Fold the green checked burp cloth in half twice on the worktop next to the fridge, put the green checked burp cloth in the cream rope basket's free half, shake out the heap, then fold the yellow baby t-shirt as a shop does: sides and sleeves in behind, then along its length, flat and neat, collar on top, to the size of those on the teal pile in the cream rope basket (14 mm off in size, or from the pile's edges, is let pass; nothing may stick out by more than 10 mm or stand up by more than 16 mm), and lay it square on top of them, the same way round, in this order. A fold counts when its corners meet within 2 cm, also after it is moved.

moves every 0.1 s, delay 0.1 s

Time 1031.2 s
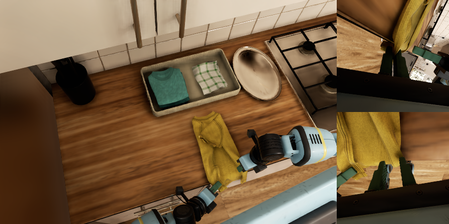C565 R572753305485599493589517541026e658698305 L549758291565548559535412533005e446717223

R498508499
R499506500
R499504500
R500502500
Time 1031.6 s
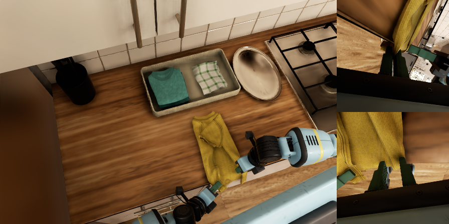C565 R571756304485599493589517541026e657700305 L549758291565548559535412533005e446717223

R500501500
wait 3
R500501500
hold
R500501500
R500501500
hold
R500501500
R500502500
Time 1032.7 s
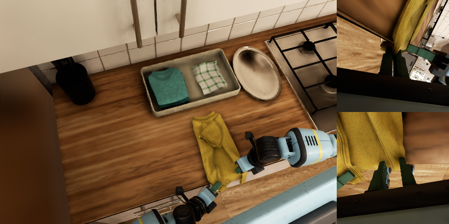C565 R571757304485599493590517541026e657701305 L549758291565548559535412533005e446717223

R501502500499500500496
hold
R502500501500500500494
R502501501
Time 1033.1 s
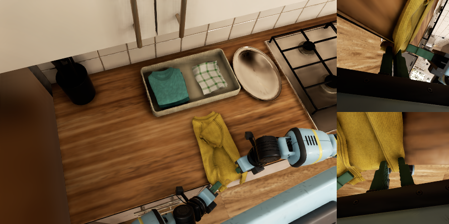C565 R571757304485599492590517541022e657701305 L549758291565548559535412533005e446717223

R502501501500500500495
R502501501
R502501501500500500496
R502501501
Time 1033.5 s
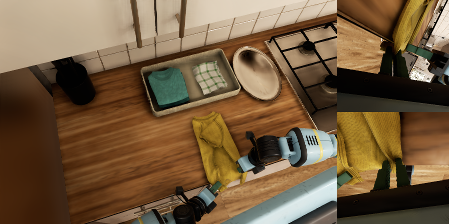C565 R572758305485599492589517541013e658701305 L549758291565548559535412533005e446717223

R502501501500500500497
R503501501
R503501501500500500497
R502501501
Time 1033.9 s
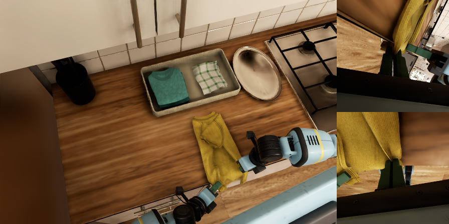C565 R573758305485599492589517541002e659702305 L549758291565548559535412533005e446717223

R501501501
hold
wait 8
R501498501500500501500
R502495503499500503500
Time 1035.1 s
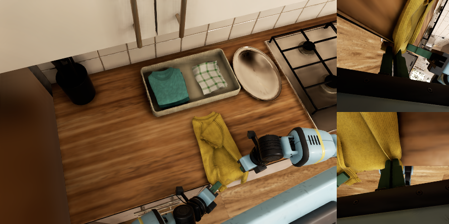C565 R573758305484598492589517541002e659702305 L549758291565548559535412533005e446717223

R503492504498500505500
R503490505498500506500
R504490507498500505500
R505490509498500504500
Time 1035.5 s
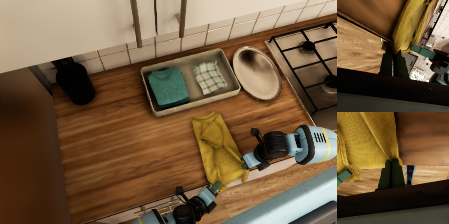C565 R575755307478597490588524541002e664702304 L549758291565548559535412533005e446717223

R505490508498500504500
R504491507
R501492504500502499500
R497493501502504495500
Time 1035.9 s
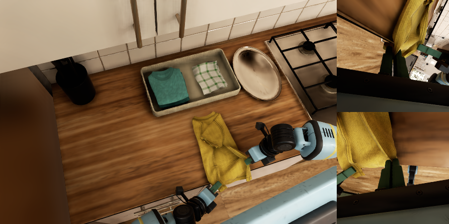C565 R577751310473596488587529540002e667703303 L549758291565548559535412533005e446717223

R493494498504505491500
R490494497504505490500
R489495497504505490500e472484503
R490498497503506489500e470484502
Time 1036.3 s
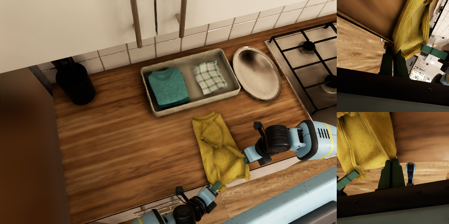C565 R574748310484598494592518535002e660698304 L549758291565548559535412533005e446717223

R490500497502506489500e470486501
R490502497501506489500
R491503497501506488500
R491503496501506488500
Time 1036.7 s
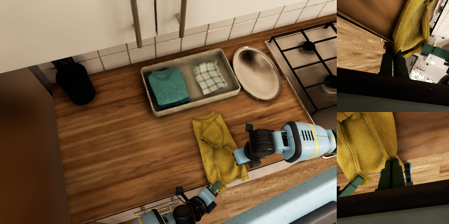C565 R570748309500600498596501527002e647692305 L549758291565548559535412533005e446717223

R491504496500506489500
R492504496499506490500
R492506496499506491500
R492508496498506491500
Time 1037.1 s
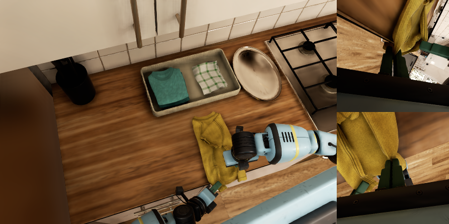C565 R566749307517599497597484518002e634691304 L549758291565548559535412533005e446717223

R492508497498505492500
R494508497498505493500
R495509497498504493500
R496509498498503494500
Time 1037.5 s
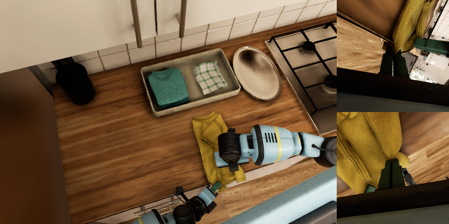C565 R563753305528596492596473510002e624693303 L549758291565548559535412533005e446717223

R498506499498502496500
R499504499499502498500
hold
R500501500500500499500
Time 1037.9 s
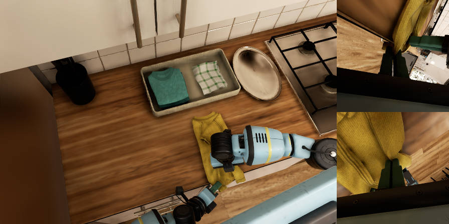C565 R561755305534593488594467508002e619695302 L549758291565548559535412533005e446717223

hold
hold
R502498500501499503500
R504495501501497506500
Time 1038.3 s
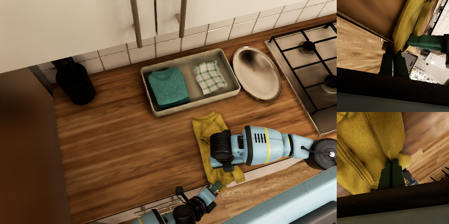C565 R561756305535593488594466508002e619695302 L549758291565548559535412533005e446717223

R507493503502495509500
R508492504502493511500
R508491504502493513500e532491503
R509492504502493512500e533493502
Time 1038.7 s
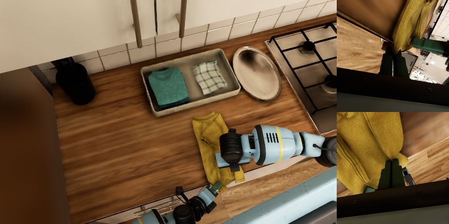C565 R564753306523597493596478514002e628693304 L549758291565548559535412533005e446717223

R510493504502493512500
R510494505501494512500
R512495506499494511500
R513495506497494511500
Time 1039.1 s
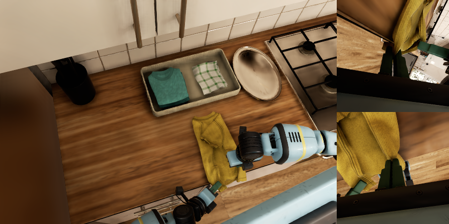C565 R568750308505600497597496524002e643692305 L549758291565548559535412533005e446717223

R514496506497494511500
R514496507497493511500
R512496507498493511500
R509496505498494511500
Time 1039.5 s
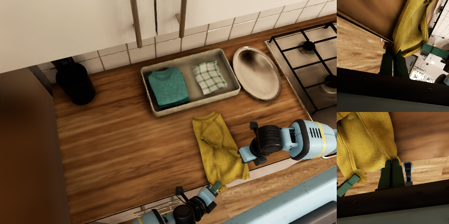C565 R574748311489599493594513533002e657696304 L549758291565548559535412533005e446717223

R506496503498496508500
R501496501499498503500
R495495499502500497500
R490495497504503492500
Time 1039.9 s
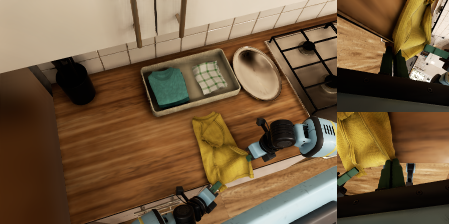C565 R577746312478597490589524538002e665699303 L550758291565548559535412533005e446717223

R487496496504505489500
R486496495504505489500
R486498495503505490500e469483500
R487499495502506490500e470486499
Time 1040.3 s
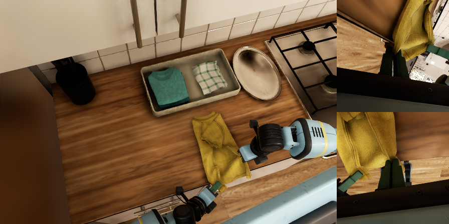C565 R572744310492600496594509534002e653694305 L549758291565548559535412533005e446717223

R488501495501507490500
R488503495500507490500
R488503495499507490500
R488504495499507490500
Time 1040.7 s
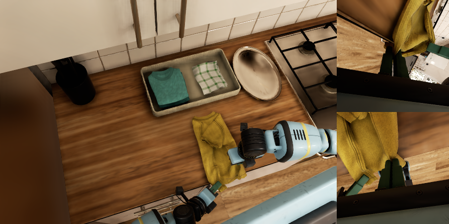C565 R566744308507600498597494525002e640689304 L549758291565548559535412533005e446717223

R489506495499507491500
R490507495498507492500
R491509496497507493500
R491511496497507494500
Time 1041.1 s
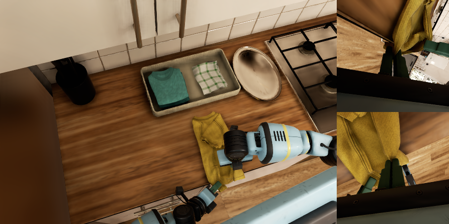C565 R561747306520598494597481514002e627690303 L549758291565548559535412533005e446717223

R491511496497506494500
R492511496497505495500
R494511496497504496500
R496510497498503497500
